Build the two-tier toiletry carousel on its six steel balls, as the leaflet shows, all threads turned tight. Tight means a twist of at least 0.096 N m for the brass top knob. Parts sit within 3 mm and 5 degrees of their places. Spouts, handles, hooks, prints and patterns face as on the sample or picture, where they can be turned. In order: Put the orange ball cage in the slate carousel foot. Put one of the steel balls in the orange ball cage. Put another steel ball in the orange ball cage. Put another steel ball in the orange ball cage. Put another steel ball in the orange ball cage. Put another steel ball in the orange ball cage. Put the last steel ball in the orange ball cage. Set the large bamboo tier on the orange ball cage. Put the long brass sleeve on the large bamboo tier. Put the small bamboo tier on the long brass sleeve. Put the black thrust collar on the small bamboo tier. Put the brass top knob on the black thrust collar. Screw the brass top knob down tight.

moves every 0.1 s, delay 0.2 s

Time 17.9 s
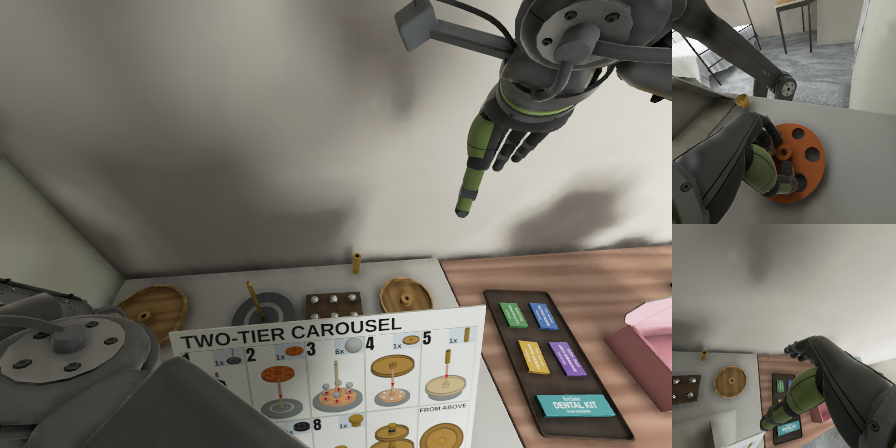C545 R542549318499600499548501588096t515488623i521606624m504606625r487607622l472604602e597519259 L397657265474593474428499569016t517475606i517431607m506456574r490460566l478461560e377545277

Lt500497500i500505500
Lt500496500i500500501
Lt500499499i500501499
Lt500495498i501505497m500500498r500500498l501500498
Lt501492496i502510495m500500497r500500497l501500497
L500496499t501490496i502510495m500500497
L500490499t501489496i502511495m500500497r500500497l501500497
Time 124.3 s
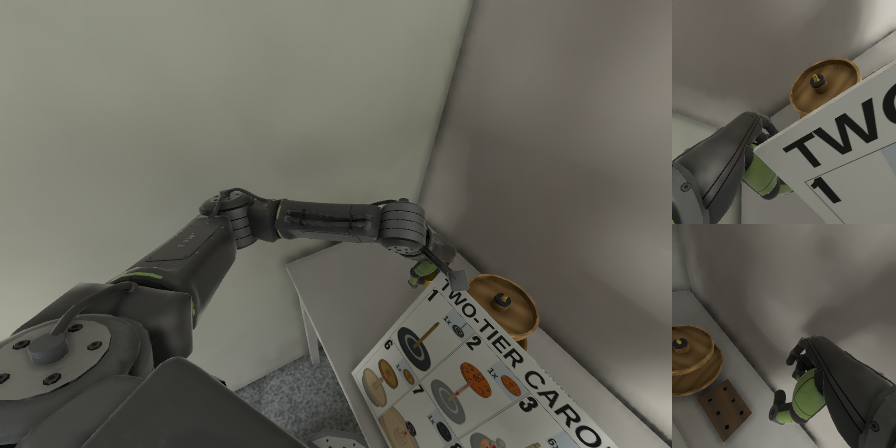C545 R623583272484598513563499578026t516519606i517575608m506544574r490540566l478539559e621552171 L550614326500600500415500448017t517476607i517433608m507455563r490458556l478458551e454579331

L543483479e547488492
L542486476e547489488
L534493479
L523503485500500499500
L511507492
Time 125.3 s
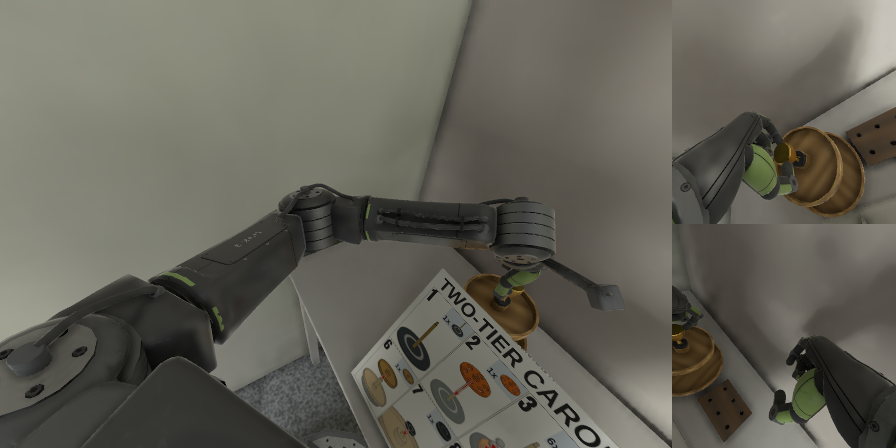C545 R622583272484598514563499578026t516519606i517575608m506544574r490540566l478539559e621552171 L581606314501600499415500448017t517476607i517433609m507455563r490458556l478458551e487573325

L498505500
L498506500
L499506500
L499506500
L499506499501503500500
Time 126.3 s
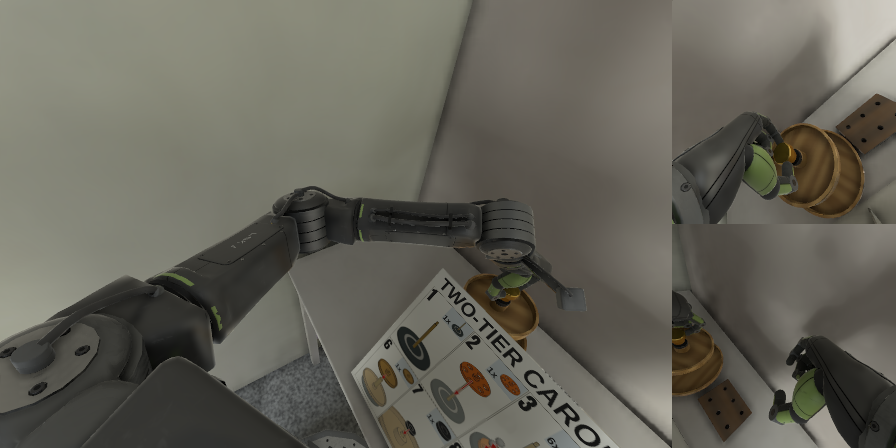C545 R623583272484598514563499578026t516519606i517575608m506544574r490540566l478539559e621552171 L581609314500600500403500476017t517476607i517433608m507455563r490458556l478458551e483575326

L499502499500542500500
L499502499500538500500
L499501499500522499500
hold
L498501499499501500500
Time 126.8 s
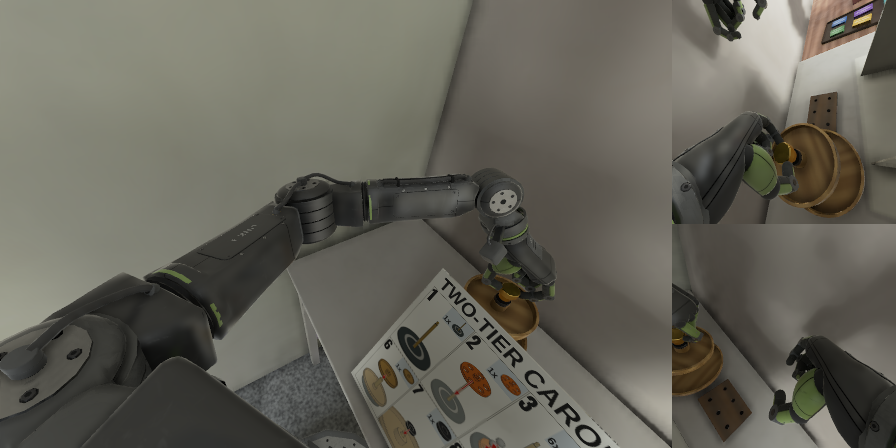C545 R623583272484598514563499578026t516519606i517575608m506544574r490540566l478539559e621552171 L582609314501600500414501551017t517476607i517433608m507455563r490458556l478458551e487570326

hold
hold
L498502499t499494498i501507497r500499500
L498502499501501500500t500499499i500502499r500499500
L499501499t500502500i500499500r500501500
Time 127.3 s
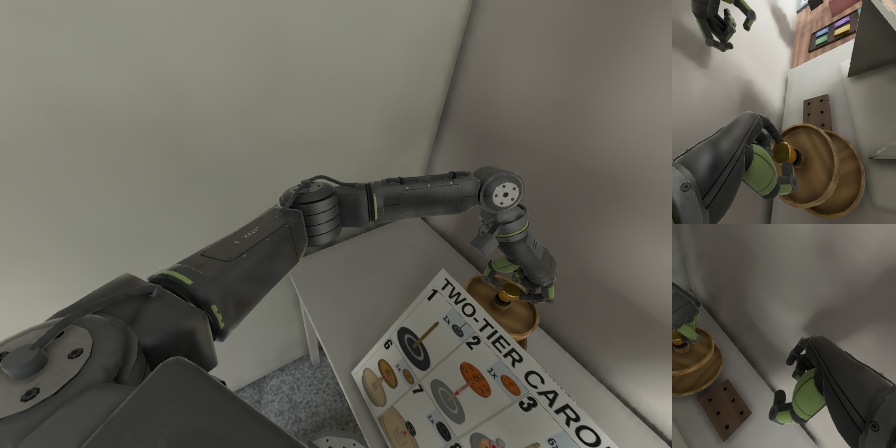C545 R623583272484598514563499578026t516519606i517575608m506544574r490540566l478539559e620552171 L581609313502600499418502557017t517476607i517433608m507455563r490458556l478458551e488570325

L498501500500499500500t500504500i500496500r500501500
L496500501497499497500t499507501i499492500m500500501r500501501l500500501e494500503
L494500502495500493500t498513508i497480510m500501505r500500503l500501504
L491500504492500490500t499515514i498481515m500501506r500501504l500501503
L490501505491500487500t499512514i499487513m500500506r500501507l501502505
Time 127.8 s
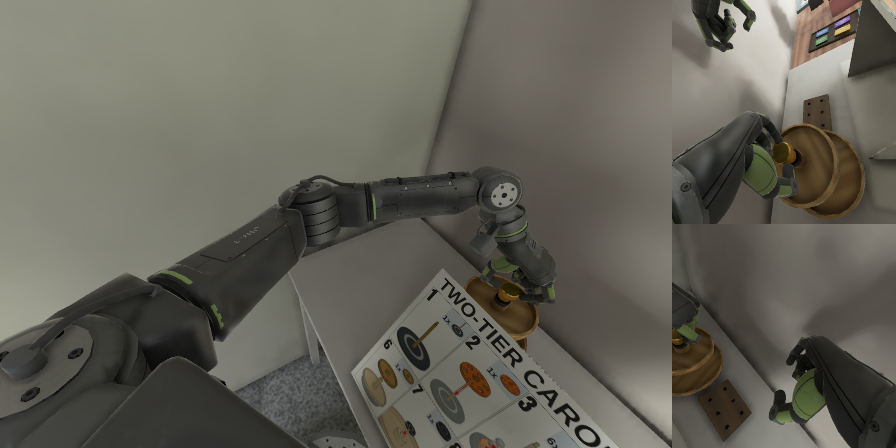C545 R623583272484598514563499578026t516519606i517575608m506544574r490540566l478539559e620552171 L581609313503600498418504557023t517480607i517429608m507455563r490458556l478458551e486570326

L491501504492500488500m500500506l500501503
L492500502494499492500m500501505r500500504l500500503
L485500497497496496500t500501501r500500502l500500502
L476501494499493499500i500501500r500500502
L473501498500492500500m500500501
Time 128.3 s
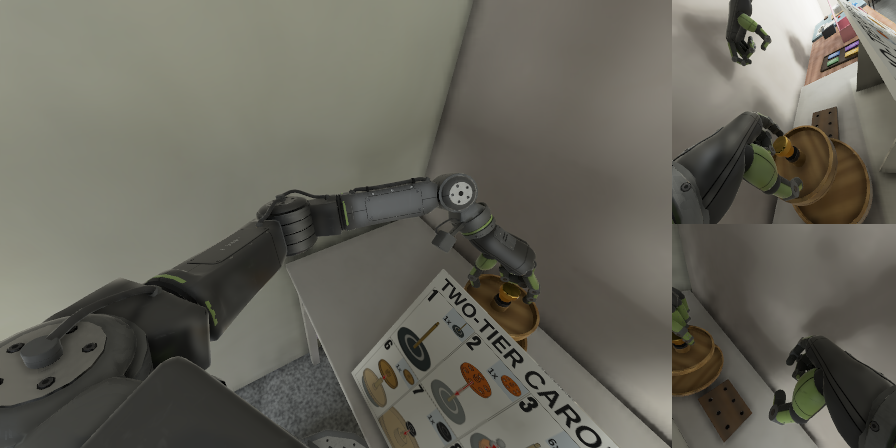C545 R623583272484598514563499578026t516519606i517575608m506544574r490540566l478539559e621552171 L578609315522596485420527554047t515495623i515410624m507456572r490459564l478460557e476580327

L476501504500491500500l501500501
L484501513500491500500i500504500
L493501518500491500500i499504500
L504501519500491500500l500501501
L513502515500490500500e507492502
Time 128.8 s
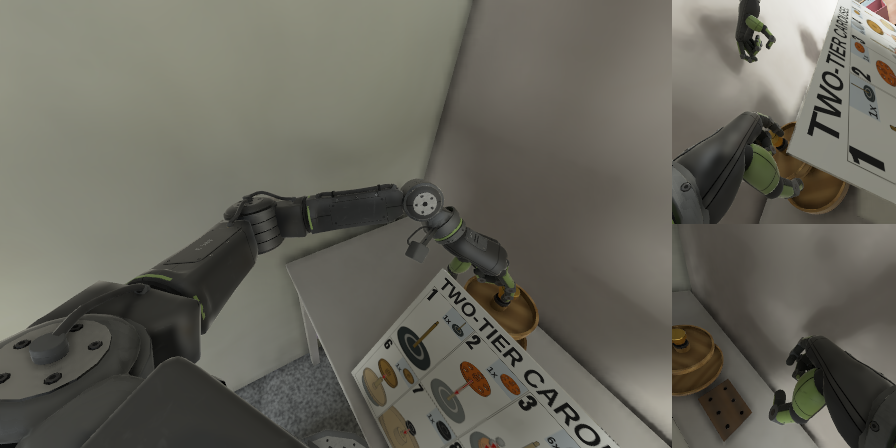C544 R623583272484598514563499578026t516519606i517575608m506544574r490540566l478539559e621552171 L567609316525596488414528543048t515496623i517410624m507457574r490459566l479460559e461582330

L518501504500491500500i498497500
L519501493500491500500i499495500
L514501483500491500500i500495500
L507500477501492500500i501495500
L498500475501492500500
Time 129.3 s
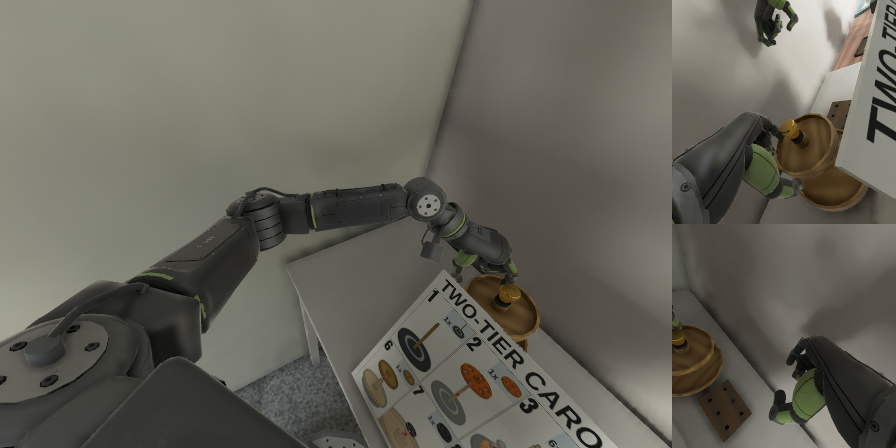C545 R623584272484598513563500578026t516519606i517575608m506544574r490540566l478539559e621552170 L573609321527596492408528527046t515496623i514414624m507457574r490459566l479461560e464580330

L489500477500492500500i502501500
L482501484500491500500
L479501493500491500500i501504500
L480501503500492500500i500505500
L485501512500492500500t499500500i499505500
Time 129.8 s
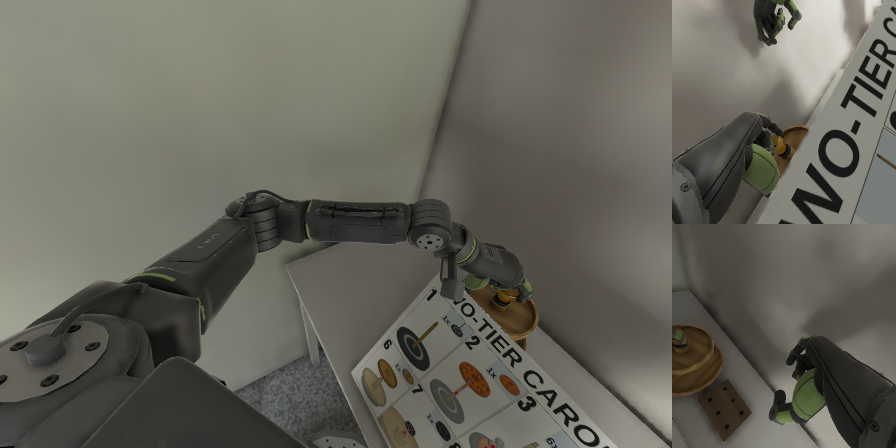C545 R623583272484598514563499578026t516519606i517575608m506544574r490540566l478539559e620552171 L572609310528596497405528512049t515496623i515406624m507457574r490459566l479461560e461581330

L494502518500491500500i498504500
L503503520500490500500i497501500
L512503513500490500500i498498500
L519502505500491500500i498495500
L520500494500492500500t501500500i500495500
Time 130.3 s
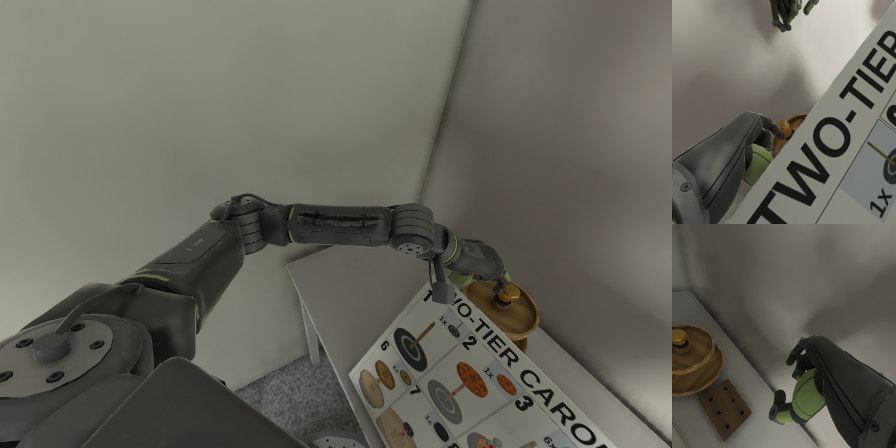C545 R623583272484598514563499578026t516519606i517575608m506544574r490540566l478539559e621552171 L567609316528596501404528497044t514496623i516416624m507457574r490459566l479461560e456583330

L517500484500492500500i500494500e525503495
L510500477501492500500
L502500474501492500500i502499500
L492500477500492500500
L484500483500492500500i502503500
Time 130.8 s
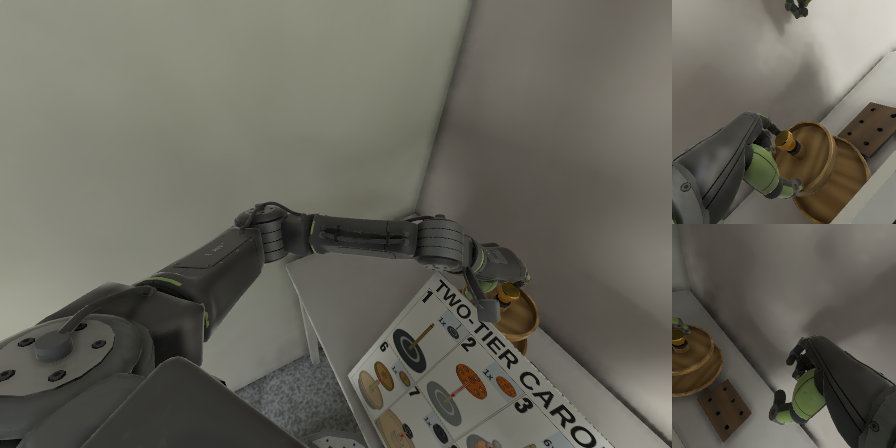C545 R623584272484598514563500578026t516519606i517575608m506544574r490540566l478539559e620552170 L575610312527596505406528481049t515496623i513408624m507457574r490459566l479461560e466586327

L480501494500491500500i501504500
L481502502500491500500i500505500
L486502512501491500500t499500500i498505500
L493503519501490500500i498503500
L503503519500490500500i498499500
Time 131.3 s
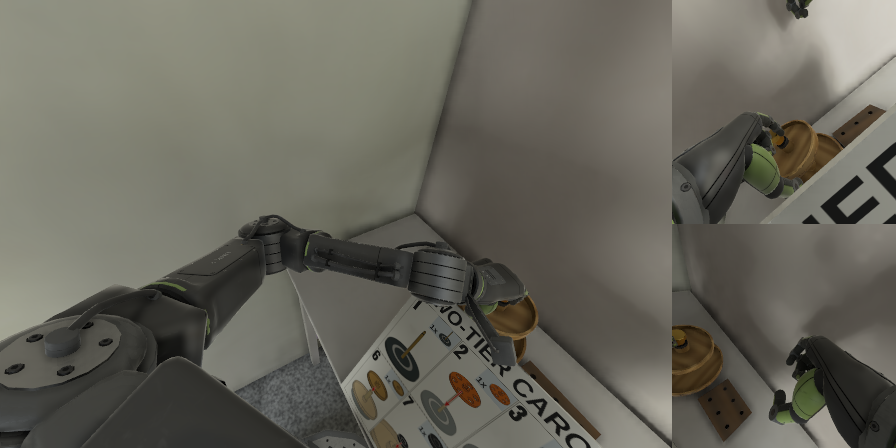C544 R623583272484598514563499578026t516519606i517575608m506544574r490540566l478539559e621552171 L568609306526596509410528467047t515496623i518410624m507457574r490459566l479461560e466590326

L513502514500491500500i498496500
L520501505500492500500t501500500i499494500
L523500495500492500500i500494500e530498493
L520500485500492500500i501495500e531499490
L513499478501492500500e529501488
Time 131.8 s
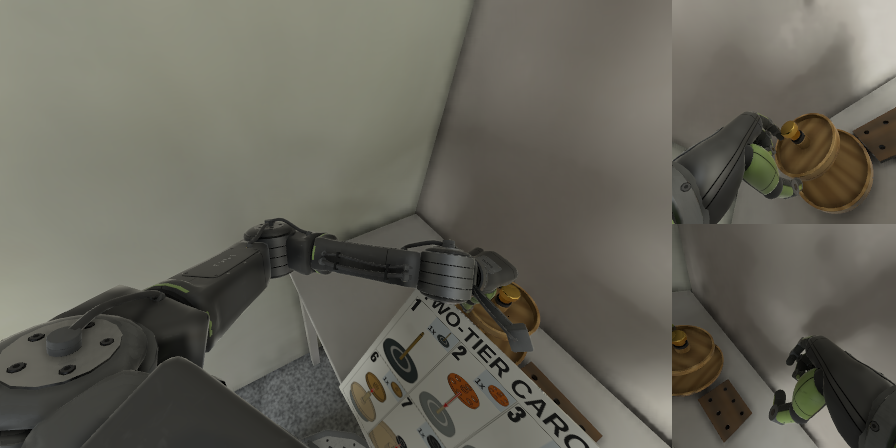C545 R623583272484598513563500578026t516519606i517575608m506544574r490540566l478539559e621552171 L571610313524596514417527451046t515496623i514414624m507457574r490459566l479461560e470591323

L503500476501492499500e522504488
L494501477500492499500i501502501
L486501484500492500500i501504501
L482501493500492501500i500506501
L482502503500491501500i499506500
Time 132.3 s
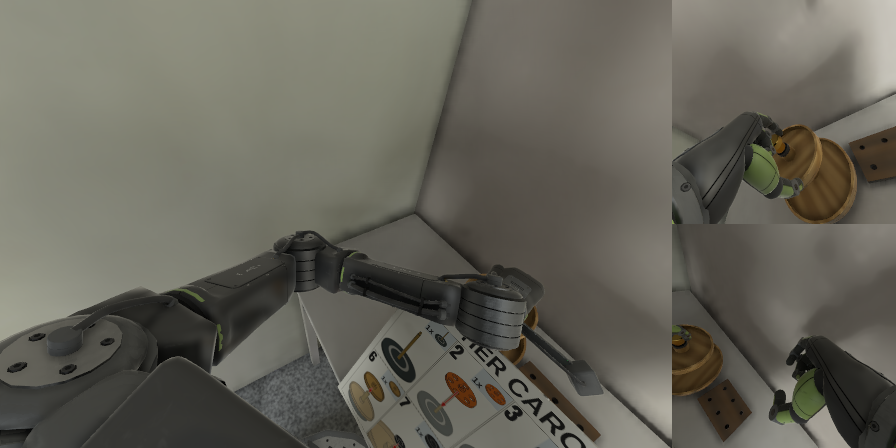C545 R622584272484598514563499578026t516519606i517575608m506544574r490540566l478539559e620552171 L576610304522596517426528439050t515496623i515406624m507457574r490459566l479461560e482593318

L485502513500490500500t499500500
L494502518500490500500i498500500
L503502520500491500500i498497500
L514502519500492500500
L520501515500493500500i499494499e519491496
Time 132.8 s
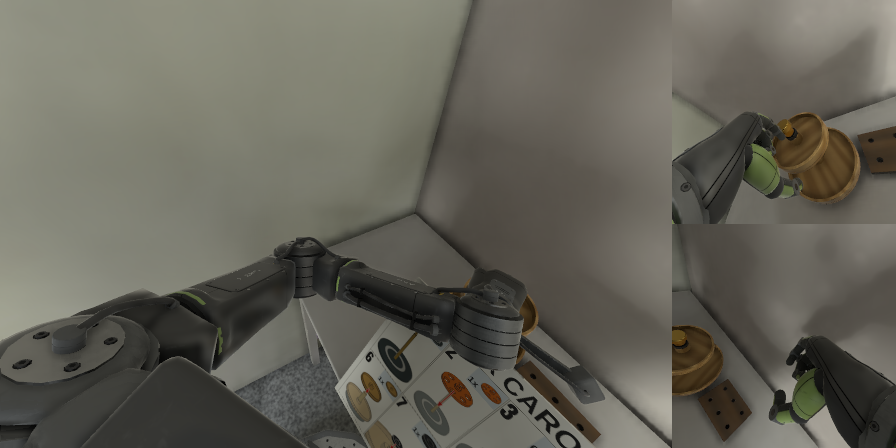C544 R623583273484598514563499578026t516519606i517575608m506544574r490540566l478539559e621552172 L569610306519596520437528428044t515496624i516417624m507457574r490459566l479461560e482595317

L514500507500495500500t501500500i500495499
Li501498500
hold
Li501501500
L498501501
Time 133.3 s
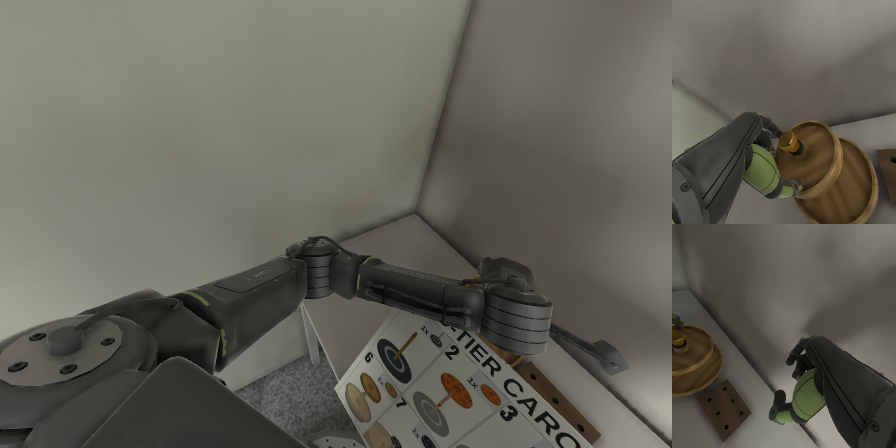C545 R623584272484598514563500578026t516519606i517575608m506544574r490540566l478539559e620552171 L575611312516596522445527421048t515496623i514410624m507457574r490459566l479461560e487593315

hold
Le502492504
Le502479512
Le503470516
Le503468515
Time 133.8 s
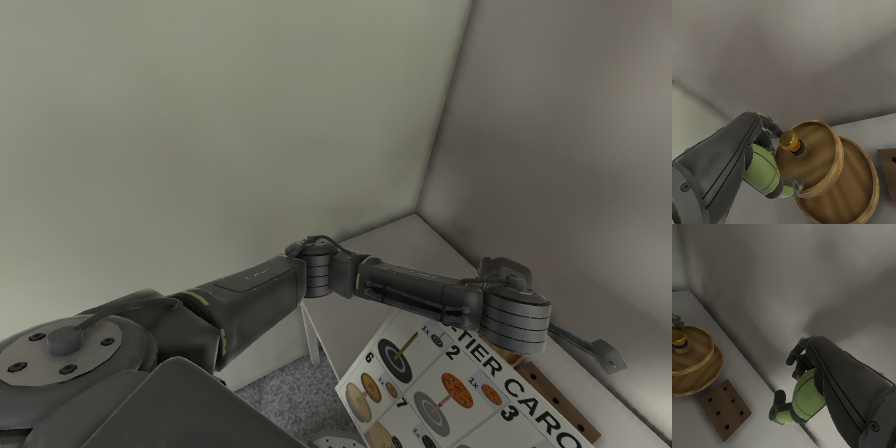C545 R623583272484598514563499578026t516519606i517575608m506544574r490540566l478539559e621552171 L575611312516596522445527421047t515496624i515411624m507457574r490459566l479461560e487592316

Le504466513
Le505465511
L498500500e505468508
L498501500e503481504
hold
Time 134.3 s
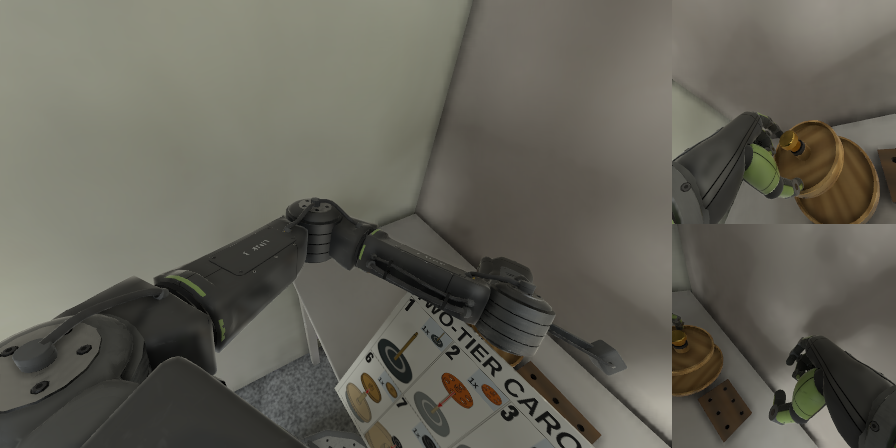C545 R623583272484598514563499578026t516519606i517575608m506544574r490540566l478539559e621552171 L575610312516596522445527421047t515496624i515411624m507457574r490459566l479461560e488575323

hold
hold
L502499503496500503500t500497497i500506492
L506498505492500506500t501490489i501512484
L508498505490500506500t500489484i501511485
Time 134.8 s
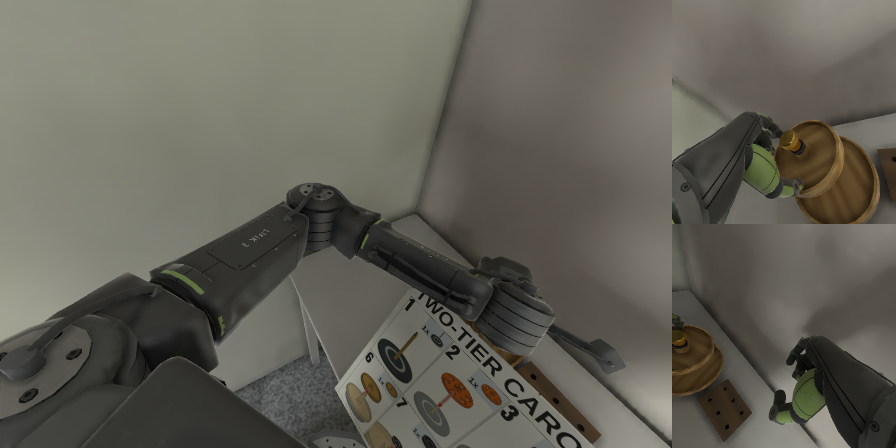C545 R623583272484598514563499578026t516519606i517575608m506544574r490540566l478539559e621552171 L575611312515596521444526421047t515496623i515411624m507457574r490460566l479461560e489571325

L508501503490500506500t500490486i500502492
L508503502490499507500t499498493i500502498
L507504501491496506500t500498498
L503504501494480503500i501504499e523487488
L500502500498465501500t501494499i501508498m500500497r500500497l500499498e531476483
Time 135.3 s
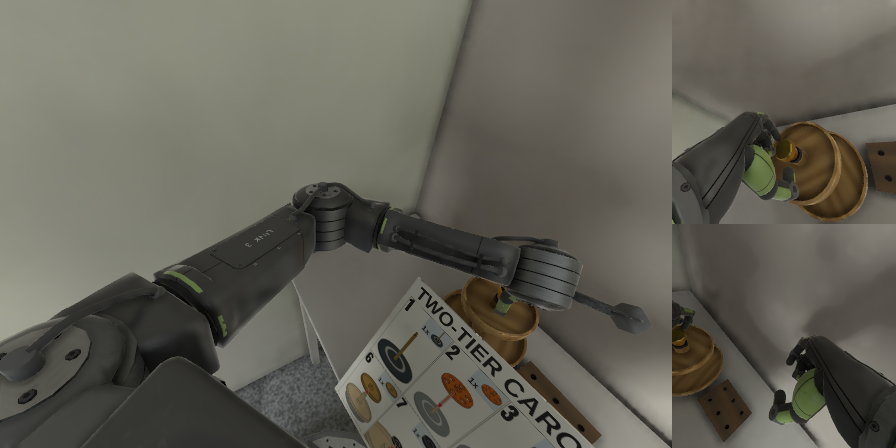C545 R623583272484598514563499578026t516519606i517575608m506544574r490540566l478539559e621552171 L580611313503600503443504418028t516483607i516423608m507457574r490459566l479461560e492570323

L499500499500470500500i501505500m499500500r499500500l500499500
L498500499501484500500i501504501r500500501
Li500504501m500500502l500500501
L498500501500499500500t500499500i499500500
Lt501497501
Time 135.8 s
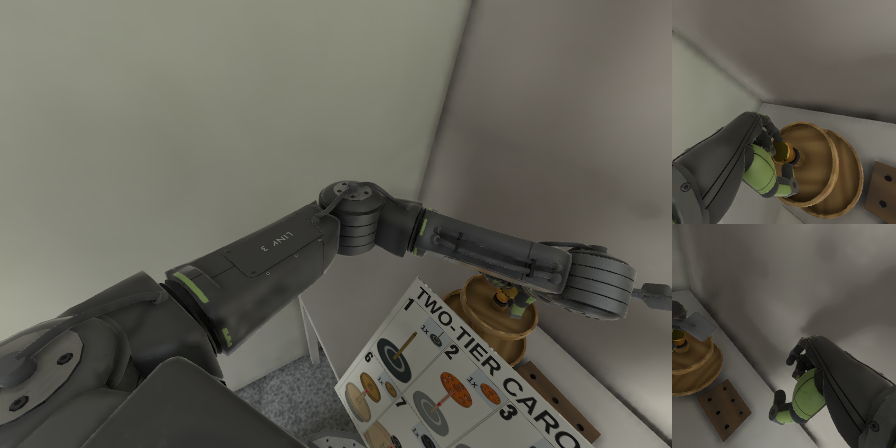C544 R622584272484598514563499578026t516519606i517575608m506544574r490540566l478539559e620552171 L580612313500600500481500402019t517478606i517430608m506457574r490460566l478460559e502564317

Lt501496500i500498500
Lt500498499i500504499r500500499
Lt500493497i501510497m500500497r500500497l501500498
L498501500t501487495i503515494
L498501499500508499500t502485495i503514493m500500497r500500497l501500497e495495505
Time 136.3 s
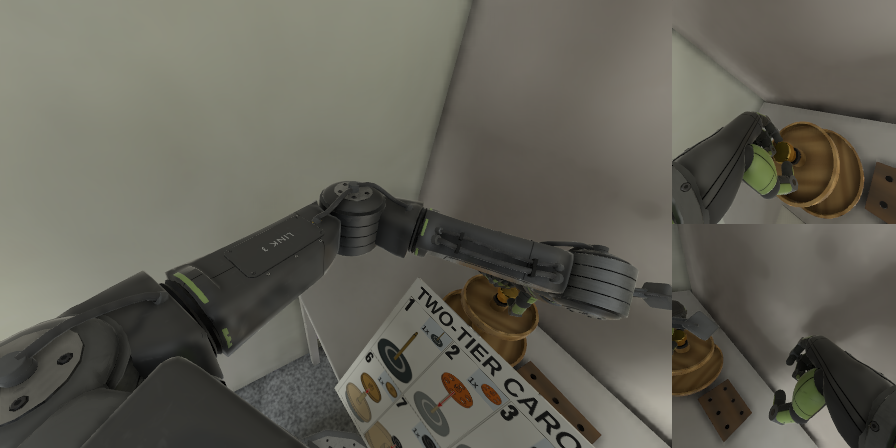C545 R623583272484598514563499578026t516519606i517575608m506544574r490540566l478539559e620552171 L580611313500600499481500402016t517475606i517431608m506457574r490459566l478461559e503564317

L498502499500521499500t502484494i503515493m500500497r500500497
L499503499500531500500m500500497l501500498
L499503499500535500500i502516493m500500497r500500497l500500498
L499504499500536500500m500500497l500500498e476496516
L499505498500536500500m500500497r500500497l500500498
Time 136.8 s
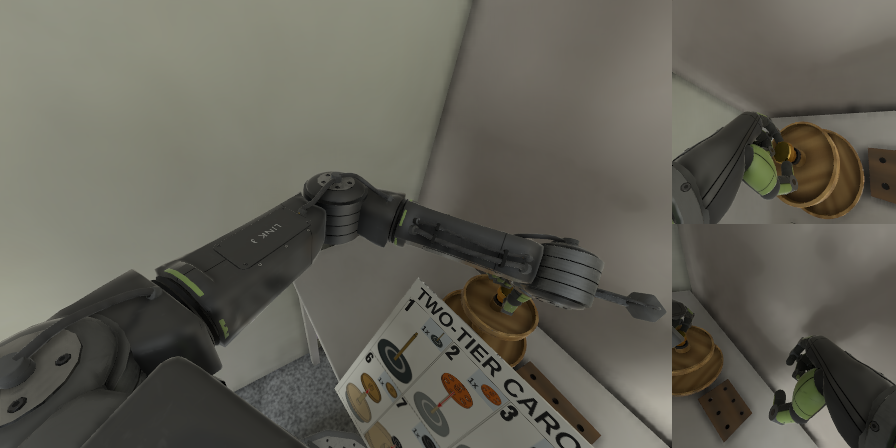C545 R623584272484598514563499578026t516519606i517575608m506544574r490540566l478539559e621552171 L581612313501600500450500413016t517475606i518432608m506457569r490460561l479460556e497563321

L498505498500535500500
L499505498500535500500m500500497r499499497l500499498
L499506498500535500500
L499506498500536500500
L499506498500536500500m500499499r500499499l500499499
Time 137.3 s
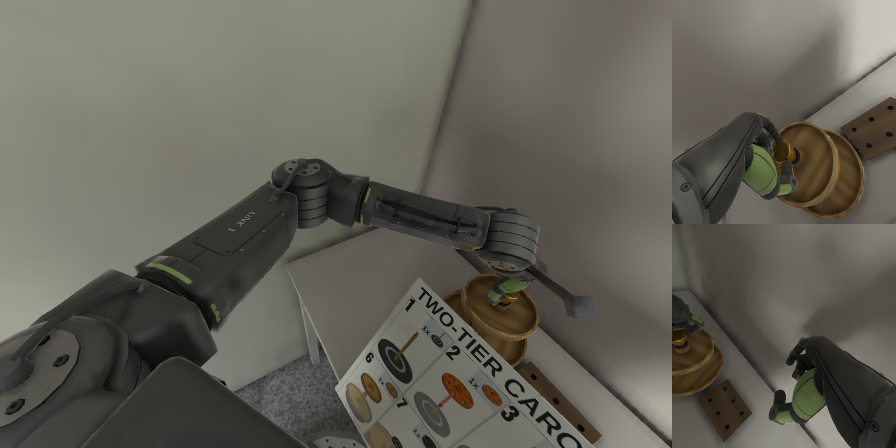C545 R623583272484598514563499578026t516519606i517575608m506544574r490540566l478539559e621552171 L581611313501600500408501461016t517475606i517432608m506457565r490459558l479460553e485562328

L498506498500535500500
L498506498500535501500
L498506497500536501500t501485495m500499499r500498499
L498506497500537500500
L498500499500498500500
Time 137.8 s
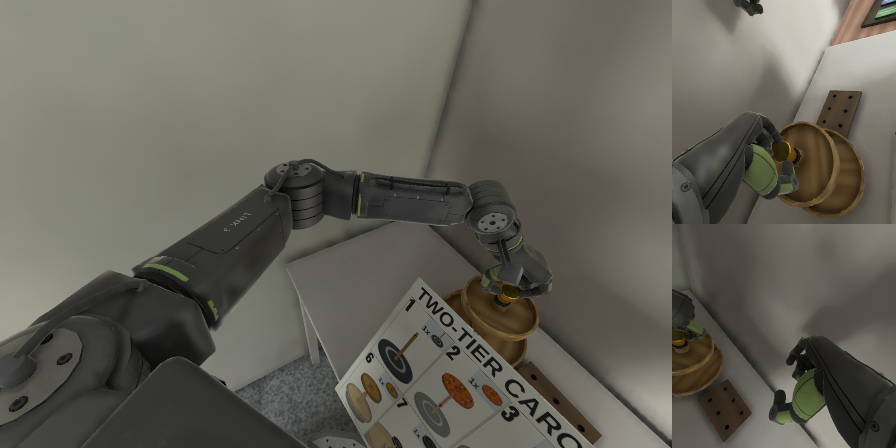C545 R623583272484598514563499578026t516519606i517575608m506544574r490540566l478539559e621552171 L581611314501600500403501525016t519475606i517432608m506456563r490458556l478459551e482564329

L498499499500483500500
hold
hold
hold
L499500500500505500500
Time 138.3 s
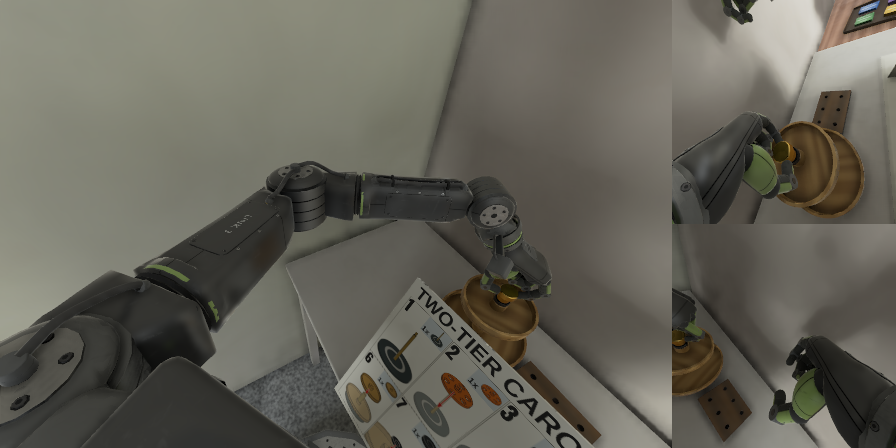C545 R622583272484598514563499578026t516519606i517575608m506544574r490540566l478539559e620552171 L581611314501600500405501530015t517474607i517432608m506455563r490457556l478459551e482565329

L499500500500509500500
L498501499500511500500
L498501499500512500500
L498502499500512501500
L498502498500511500500t497486494
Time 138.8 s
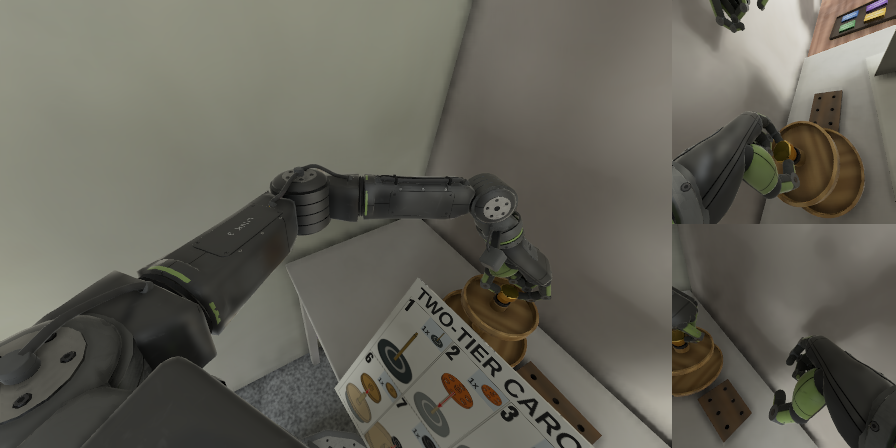C545 R623583272484598514563499578026t516519606i517575608m506544574r490540566l478539559e620552171 L581611314501600499409501542015t520474607i517432608m506455563r490457556l478459551e484566328

L498502498500507500500
L498500499500497500500
hold
hold
hold
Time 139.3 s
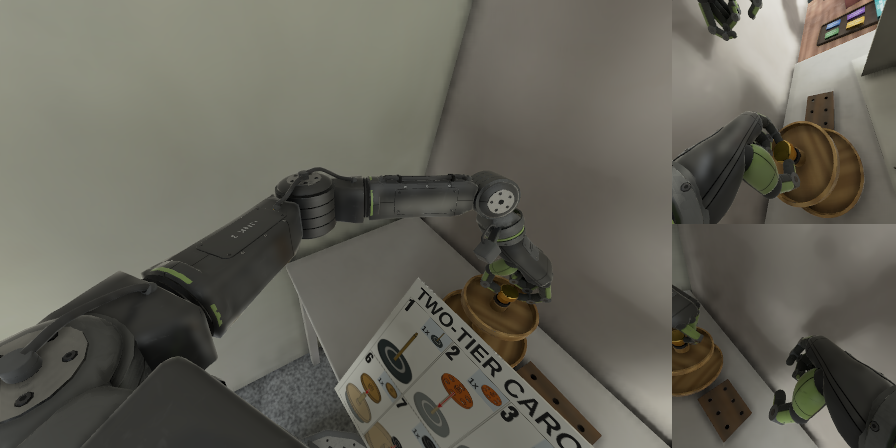C545 R622583272484598514563499578026t516519606i517575608m506544574r490540566l478539559e620552171 L581611314501600499413501550015t521474607i517433608m506455563r490457556l478459551e486567327

hold
Lt498491497i502510496
L499500500500499500500t499499500i500502500
L499500500500498500500t500502500i500498500
L498497500500498500500t499504501i499496500
L498488500500500500500t498507500i499492499m500501502r500501501l500501501
L497478500t496511502i498489501m500501506r500501502l500501504
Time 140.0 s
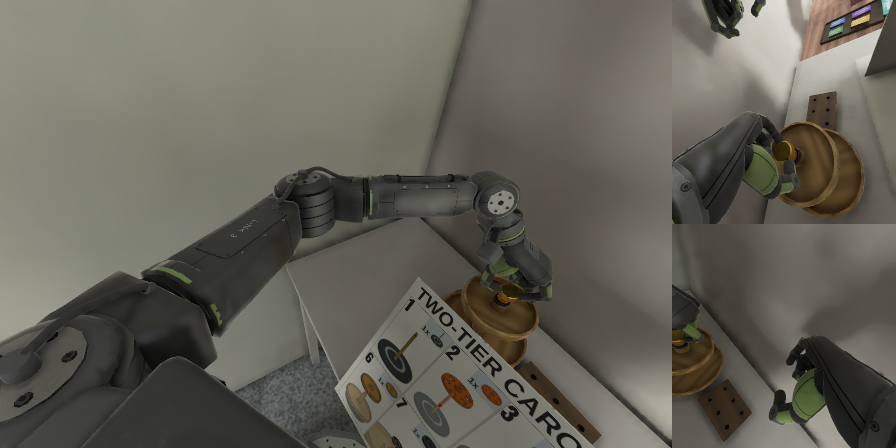C545 R623583272484598514563499578026t516519606i517575608m506544574r490540566l478539559e620552171 L582611314501600499412501547017t520475607i517432608m506455563r490457556l478459551e486567327

L487471501501494500500t497508501i499492501r500502506l500501503
L474470503501486500500m500500506r500501504l501502504
L461476505500484500500m500500506r500501507l501502503e460481516
L454485506500485500500t499500500r500501505l501501503e455484514
L460491505500489500500m500500503r500501503e463490509
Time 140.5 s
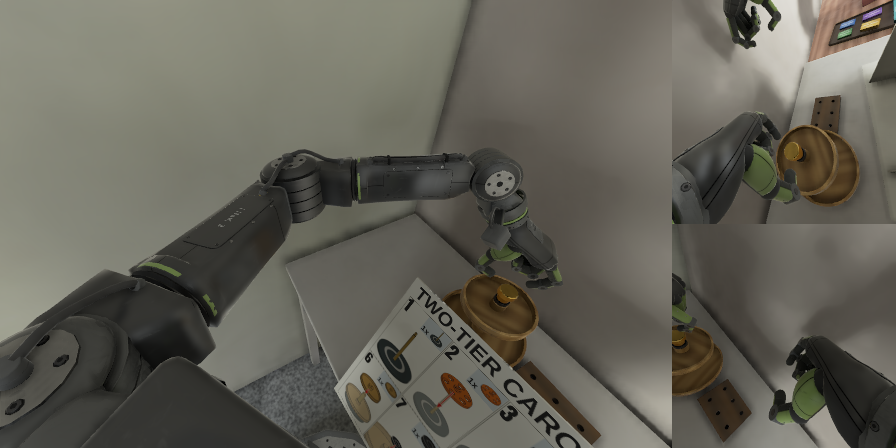C545 R622584272484598514563500578026t516519606i517575608m506544574r490540566l478539559e620552171 L576599315501600500407500538033t517486609i516420609m506456569r490459561l478460555e479560331

L472494502499492501500m500500502r500500502l500500502e473492505
L486498500499496501500e487496502
hold
L499501500
L499500500500500500500
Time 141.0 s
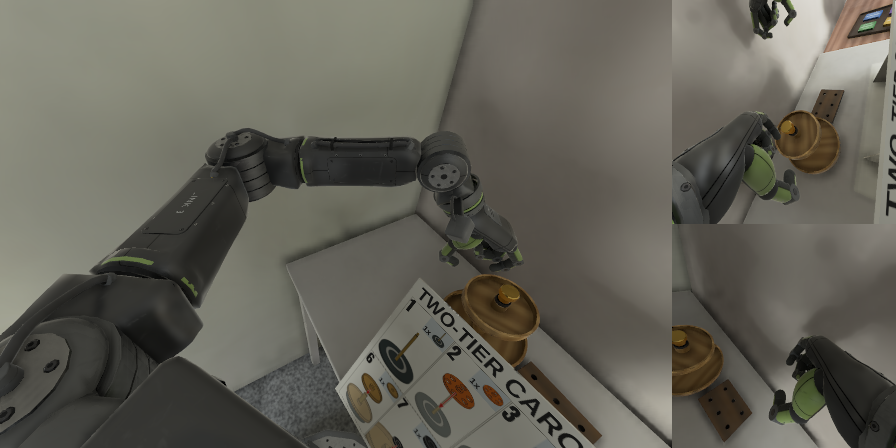C545 R623583272484598514563499578026t516519606i517575608m506544574r490540566l478539559e621552171 L560594317500600500402500519033t516486609i516420609m506456574r490460566l479461559e462555335

hold
hold
hold
hold
hold
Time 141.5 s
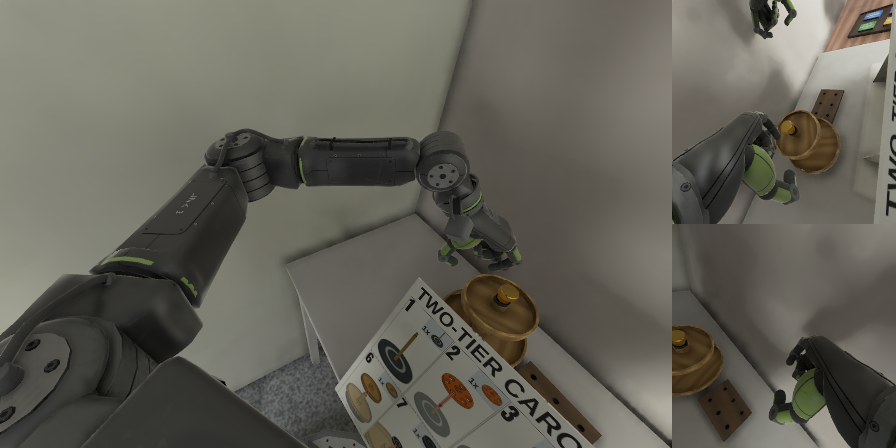C545 R623583272484598514563499578026t516519606i517575608m506544574r490540566l478539559e621552171 L559594317500600500402500519033t516486609i516420609m506456574r490459566l478462559e461555335

hold
hold
hold
hold
hold
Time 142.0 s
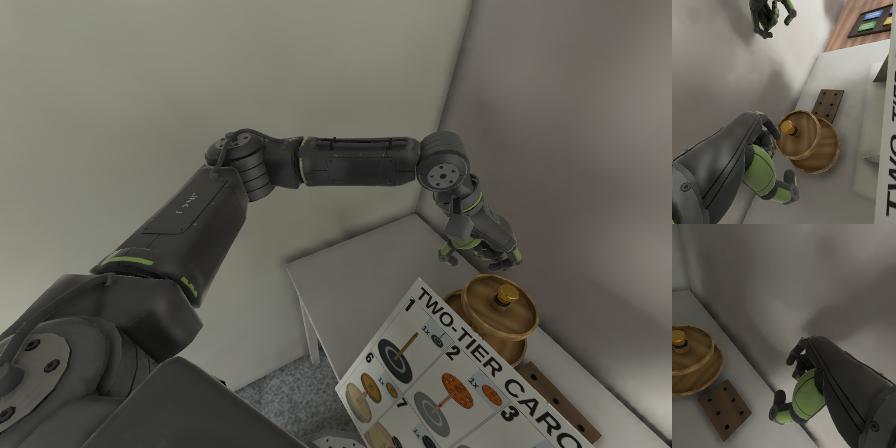C545 R623583272484598514563499578026t516519606i517575608m506544574r490540566l478539559e621552171 L559594317500600500402500519033t516486609i516420609m506456574r490459566l478462559e461555335

hold
hold
hold
hold
hold
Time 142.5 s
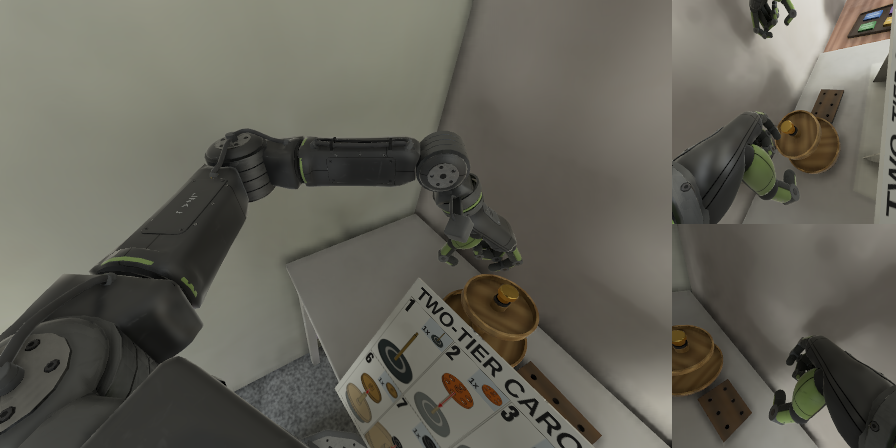C545 R623583272484598514563499578026t516519606i517575608m506544574r490540566l478539559e621552171 L559594317500600500402500519033t516486609i516420609m506456574r490459566l478462559e461555335

done
